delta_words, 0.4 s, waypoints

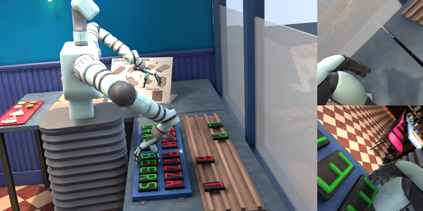R -101 707 1481, 0 100 0, -100 0 0, 73, tips 12 -4 105, 17 82 105, 3 83 105. L -88 585 2276, 0 100 0, -99 1 -16, 81, tips 13 9 104, 18 -87 105, 3 -89 105. Base. Camera 743, -2 30 95, 100 8 0

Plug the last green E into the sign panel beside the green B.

R right 12 up 36 near 5 cw 14 open 7t501495499i500505500m500506500 L right 0t500500500i500499500m500499500 B500500500
